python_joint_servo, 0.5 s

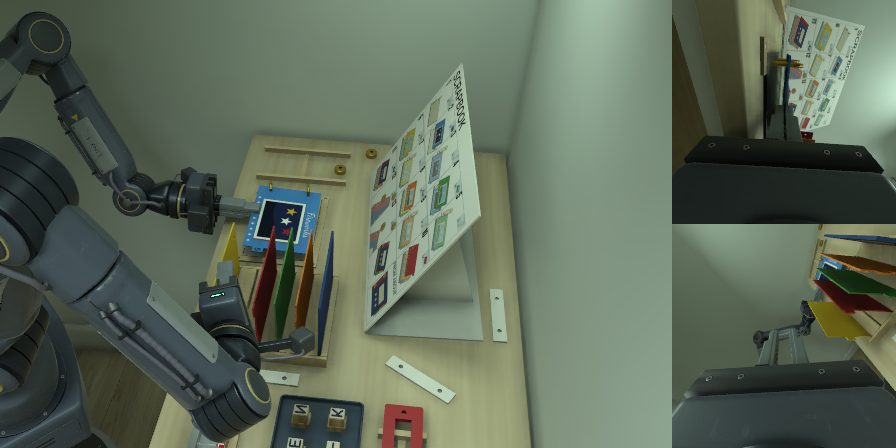R joints 46 10 -14 117 58 94 115, 339 -310 233, 53 84 -13, 7 -20 -98, 15. L joints 16 70 18 104 129 55 -111, 573 -16 28, 70 -71 -7, 5 -5 100, 1. Torso joints 464. Base. Camera -22 -952 966, 49 57 -66, 77 -64 2
right.servo_j([0.809, 0.171, -0.237, 2.049, 1.017, 1.644, 2.011])
right.gripper.move(0.015)
left.servo_j([0.280, 1.220, 0.317, 1.822, 2.256, 0.954, -1.933])
left.gripper.move(0.001)
torso.move(0.464)
base.move(0.000, 0.000, 0.000)

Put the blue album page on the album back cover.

left.servo_j([0.281, 1.239, 0.309, 1.810, 2.249, 0.961, -1.934])
left.gripper.move(0.016)
